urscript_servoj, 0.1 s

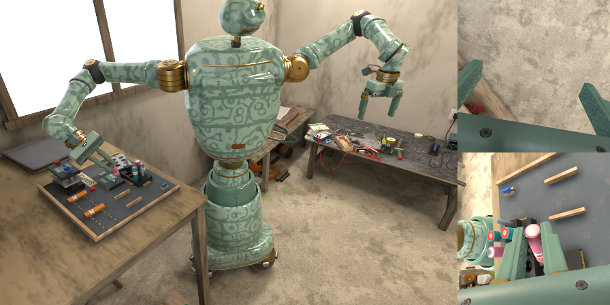R joints 95 118 -108 104 -66 84 -92, 266 -479 112, 26 69 -67, 64 -65 -42, 17. L joints 26 122 -19 120 144 -90 43, 342 456 252, 0 0 -100, 0 100 0, 110. Torso joints 281. Base. Camera 1129 -240 629, -85 17 -50, 20 98 0
servoj([1.6497, 2.0525, -1.8776, 1.8065, -1.1486, 1.4578, -1.6139]) # right
rq_move(216) # right
servoj([0.4517, 2.1304, -0.3237, 2.0916, 2.5124, -1.5717, 0.7517]) # left
rq_move(0) # left
set_torso([0.281])
set_base([0.000, 0.000, 0.0000])

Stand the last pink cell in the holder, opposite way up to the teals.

servoj([1.7247, 2.0935, -1.9670, 1.7990, -1.1098, 1.6447, -2.1472]) # right
rq_move(255) # right
servoj([0.4550, 2.1330, -0.3241, 2.0916, 2.5155, -1.5732, 0.7506]) # left
set_torso([0.280])
set_base([0.000, 0.000, 0.0004])
